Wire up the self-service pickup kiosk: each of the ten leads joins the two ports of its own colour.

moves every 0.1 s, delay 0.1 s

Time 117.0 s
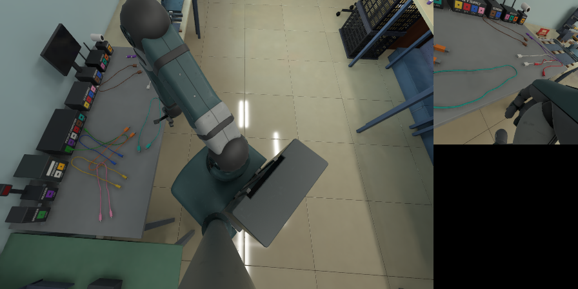C567 R431701365492597479457515589012t518528606i518566608m507544574e459559342 E454569

R500500499500500500500 B497501490
R500500499
hold
hold
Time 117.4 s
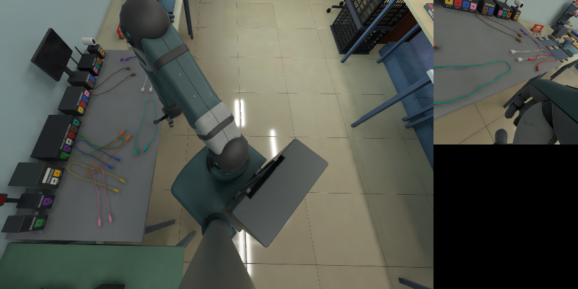C567 R431701364491597479457515589012t518528606i518566608m507544574e459559342 E454569

hold
hold
B503500500
B510500501
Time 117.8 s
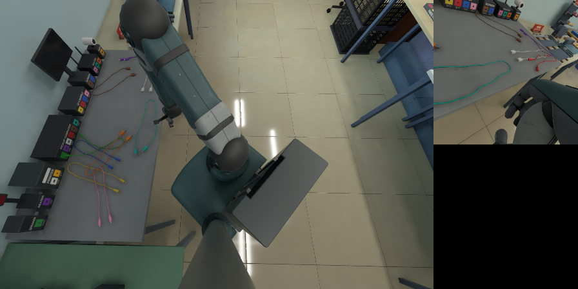C567 R431701364492597479457515589012t518528606i518566608m507544574e459559342 E454569

B519500501
B528500499
B537500497
B546500497
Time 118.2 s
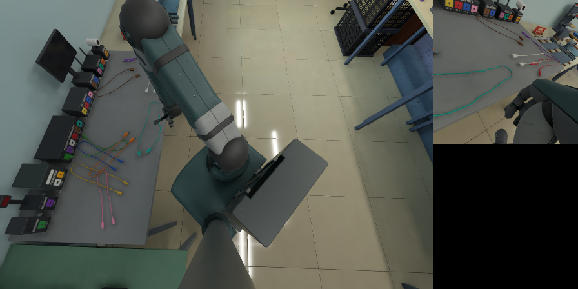C567 R431701365491597479457515589012t518528606i518566608m507544574e461559341 E454569

B553499499
B559499499
B565499501
B569500503
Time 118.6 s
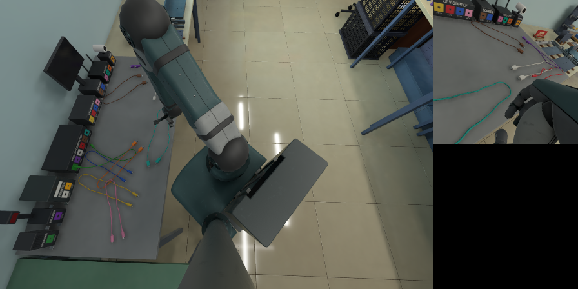C567 R431701364491597479457515589012t518528606i518566608m507544574e462559340 E454569

B572500504
B574500504
B575500503
B573500504
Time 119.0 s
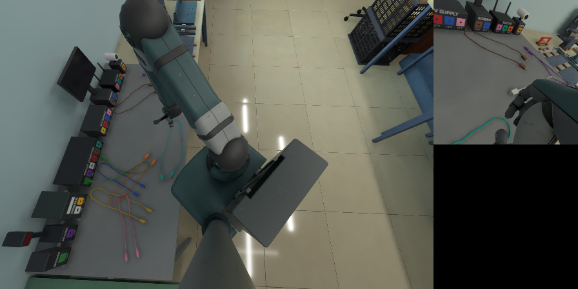C567 R431701364492597479457515589012t518528606i518566608m507544574e459559342 E454569

B572500504
B568500504
B564500504
B559500504
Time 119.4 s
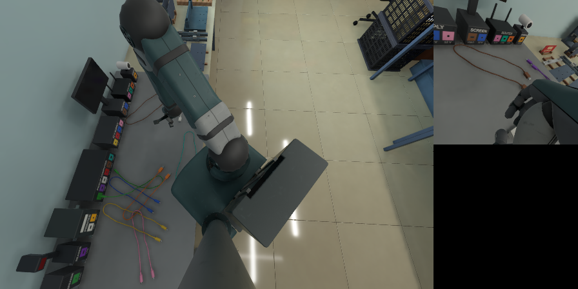C567 R431701364492597479457516589012t518528606i518566608m507544574e462559339 E454569

B553500504
B545500503
B537500502
B528500502
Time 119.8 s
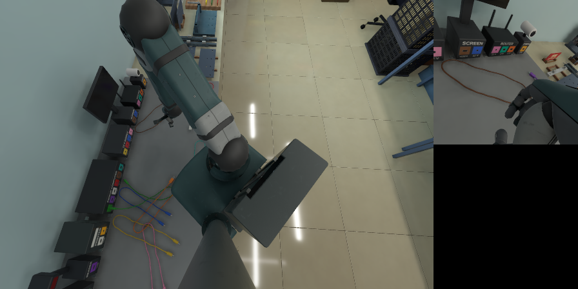C567 R431701364492597479457516589012t518528606i518566608m507544574e461559340 E454569

B519500501
B509500501
hold
hold
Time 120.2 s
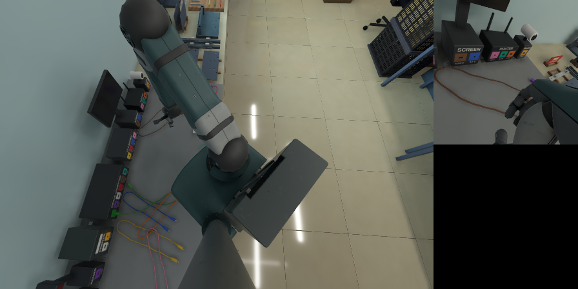C567 R431701364492597479457516589012t518528606i518566608m507544574e460559341 E454569

B500500500 E504500
E521500
E550500
E585500
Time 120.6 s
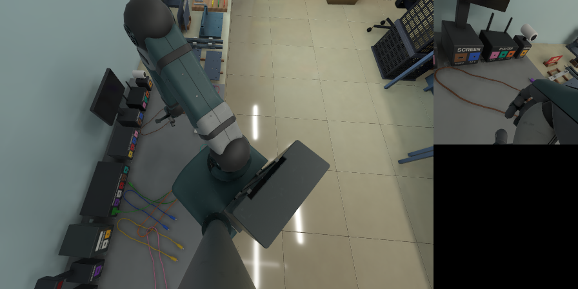C567 R436701367491597479461516591012t518528606i518566608m507544574e464559343 E456569

E616500
E638500
E647500
E642500
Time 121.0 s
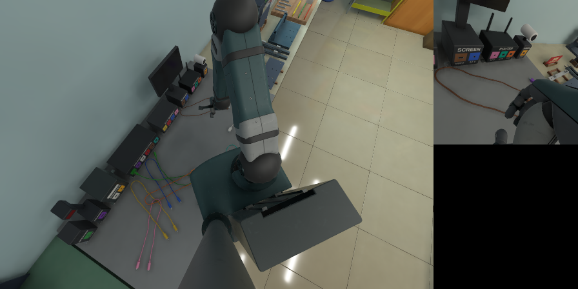C567 R488701380484597484498515599012t518528606i518566608m507544574e505559347 E478569

E623500
E593500
E556500
hold
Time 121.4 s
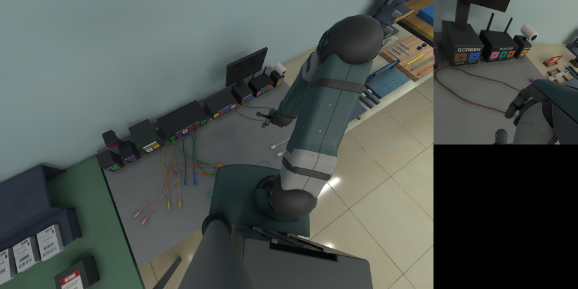C567 R566701361478597496552515584012t518528606i518566608m507544574e562559325 E511569

hold
hold
hold
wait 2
R488501499500493498500t500501500i500499500
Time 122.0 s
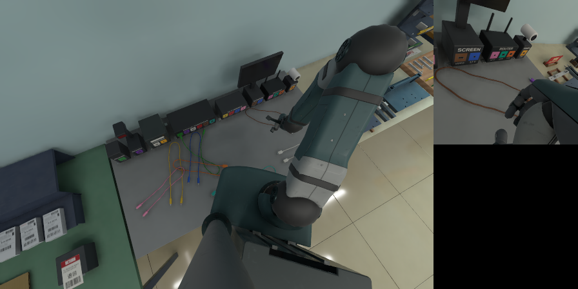C567 R573701356478597497557515581012t518528606i518566608m507544574e567559321 E515569

R477502499501486495500t500503499i500497499m500500499
R469503499501481494500t500501500i500499500m499500500
R467504499501480493500
R464503499502478493500
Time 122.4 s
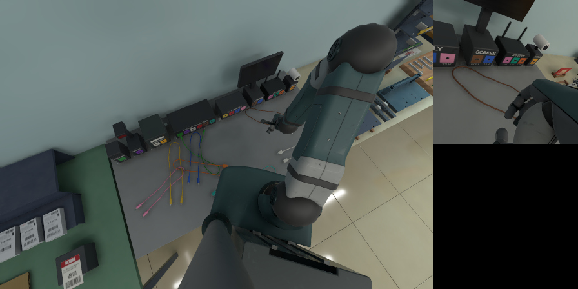C567 R566702356484599495544512589009t518530606i518564607m506544574e563559322 E515569

R461503498502477492500
R459502498503476492500
R460501499504476492500
R464500500504478492500
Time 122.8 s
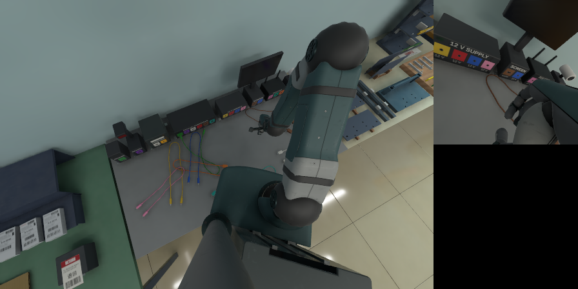C567 R552703355497600494514506599010t518530606i518565607m506544574e552561326 E515569

R470500500503482494500
R481500499502489496500
R489500500502494498500
R483501500503490497500
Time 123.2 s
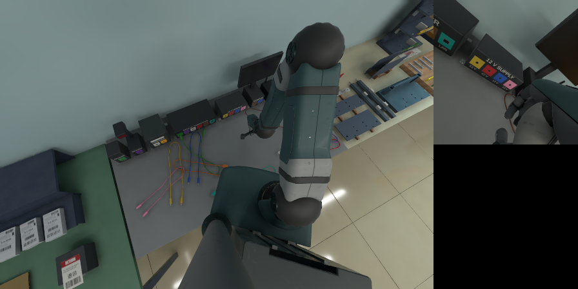C567 R541703355507600500489501599010t518530606i518565608m506544574e544562327 E515569

R470501500504482494500
R461502500506477492500
R457503501507475491500
R456504501508474491500
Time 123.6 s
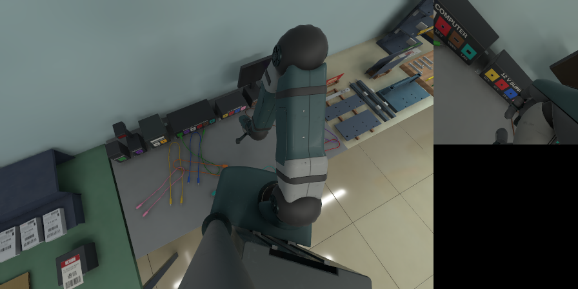C567 R531703356514599508468497595010t518530606i518565608m506544574e536563327 E515569

R455505501508474491500
R453506501509474491500
R454507501509476491500
R463506500507481493500
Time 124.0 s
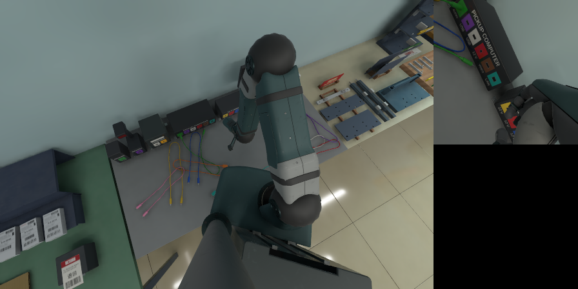C567 R513705357522594526435495576010t518530606i518565608m506544574e522568327 E515569

R474504500505487496500
R482502500504491497500
R483503500504492497500
R472505500507487495500
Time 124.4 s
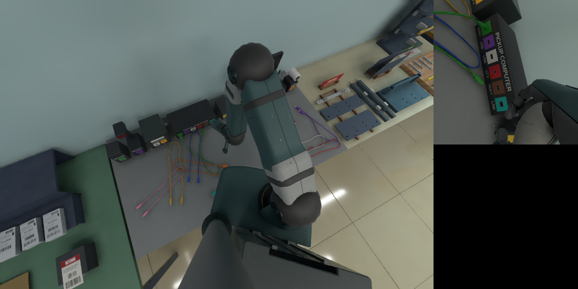C567 R502707358523590538420495560010t518530606i518565608m506544574e514571326 E515569

R460508501510481493500
R452511501512478492500
R453513501512478492500
R463514500510483494500
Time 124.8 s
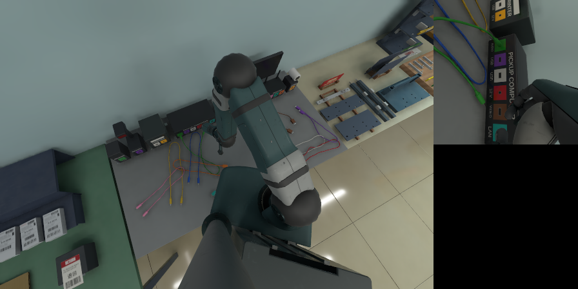C567 R487710360519582554408497538010t518530606i518565608m506544574e504577324 E515569

R475515500507489496500
R488514499
R495511499
R499506499500500500500
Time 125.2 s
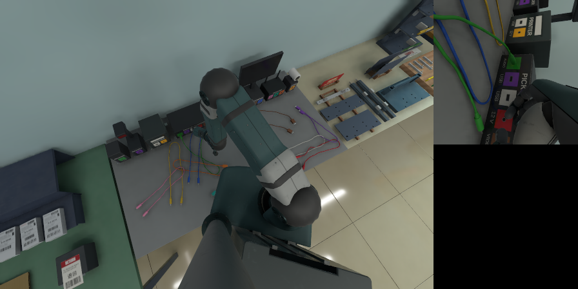C567 R476716361514574565402500521010t518530606i518565608m506544574e497585323 E515569

hold
hold
R500503501t499498500i499502500
R501505502501500500500
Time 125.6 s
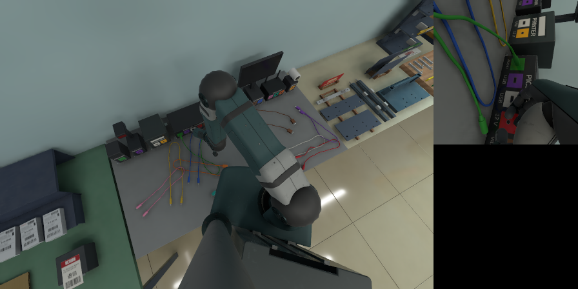C567 R476717360514574565402500521010t518529606i518565608m506544574e497587324 E515569

R502507503
R502508503502499500500t500499500
R501510503502499500500
R501512502
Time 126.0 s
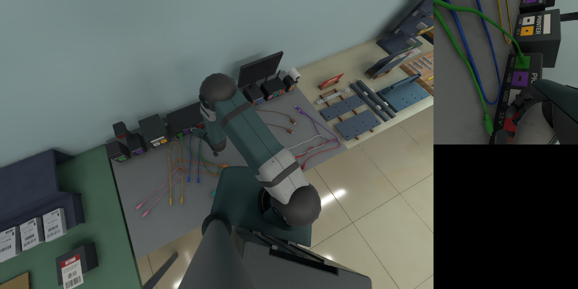C567 R476720362514573567402500521013t517528606i517567608m506544574e496590325 E515569

R501512501501500500500
R500511501
R500510500
R500508500
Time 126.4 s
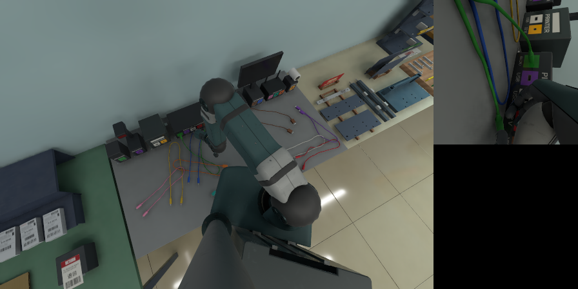C567 R476725362514572568402500521013t517527606i517567608m506544574e496596326 E515569

hold
R500501499
Rt501505500i501495500
hold
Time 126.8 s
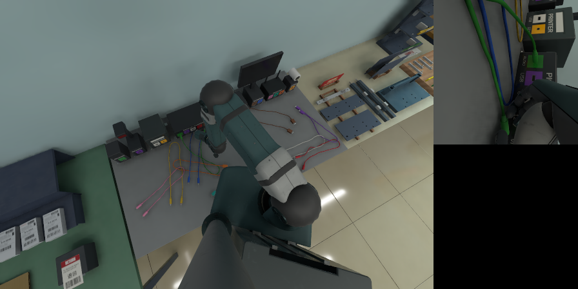C567 R476727362514572568402500521013t517528606i517566608m506544574e496598326 E515569

Ri501495500
Ri500495500
Ri500495500
Rt500502500i501495500
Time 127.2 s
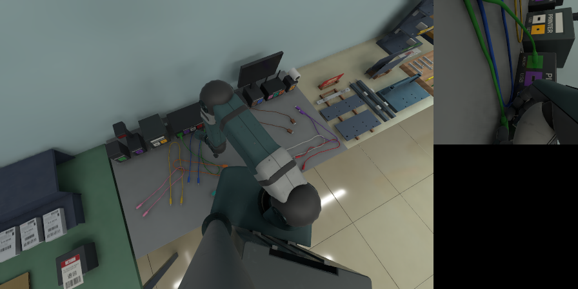C567 R476726362514572568402499521005t518532606i518561608m506544574e496598326 E515569

Rt500503500i501495500
Rt500503500i501495500
Rt500500501i500499500
Rt500502499i500496498m500500499
